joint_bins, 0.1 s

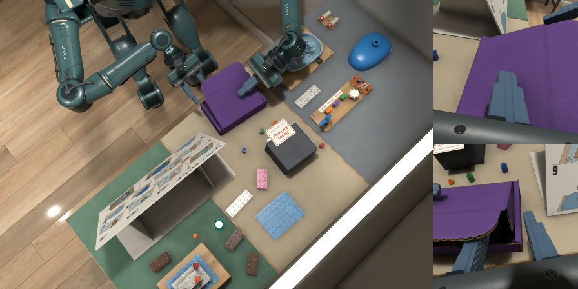R joints 81 25 -85 121 -150 89 82, 496 -17 114, 79 13 -59, 17 -98 2, 42. L joints 77 42 -76 76 -46 62 -69, 558 96 111, 3 -87 -50, -100 -4 0, 0. Torso joints 261. Base. Camera 952 -179 1190, -26 10 -96, 53 84 -5

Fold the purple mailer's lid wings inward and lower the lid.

134 133 132 137 142 126 119 130 126 130 128 131 128 126 128 1 128 128 128 128
